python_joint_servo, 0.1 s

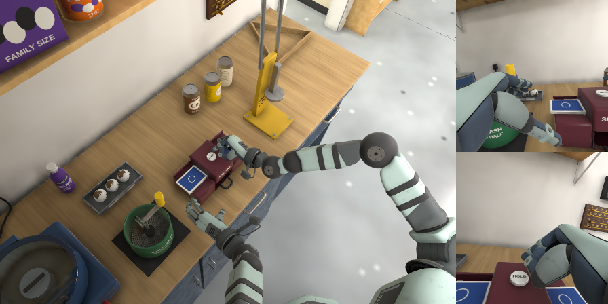R joints 116 17 32 82 2 39 7, 738 -116 157, 66 48 -59, 75 -46 47, 0, tips 18 37 68, 15 41 105, 5 37 62, -9 33 56. L joints 120 19 45 108 23 55 21, 628 43 155, 60 -54 -59, -80 -47 -38, 81, tips 13 10 103, 18 -89 104, 3 -89 105, -11 -90 102. Torso joints 746. Camera 366 328 1101, 30 -42 -85, -76 -64 5
right.servo_j([2.021, 0.303, 0.556, 1.432, 0.026, 0.687, 0.117])
right.gripper.move(0.000)
right.move_thumb(0.018, 0.037, 0.068)
right.move_index(0.015, 0.041, 0.105)
right.move_middle(0.005, 0.037, 0.062)
right.move_ring(-0.009, 0.033, 0.056)
left.servo_j([2.097, 0.333, 0.786, 1.878, 0.406, 0.962, 0.365])
left.gripper.move(0.081)
left.move_thumb(0.013, 0.010, 0.103)
left.move_index(0.018, -0.089, 0.104)
left.move_middle(0.003, -0.089, 0.105)
left.move_ring(-0.011, -0.090, 0.102)
torso.move(0.746)

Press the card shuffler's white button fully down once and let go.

right.servo_j([2.001, 0.296, 0.549, 1.416, 0.012, 0.692, 0.114])
right.move_index(0.015, 0.040, 0.105)
right.move_ring(-0.008, 0.033, 0.056)
left.servo_j([2.096, 0.333, 0.785, 1.876, 0.405, 0.961, 0.365])
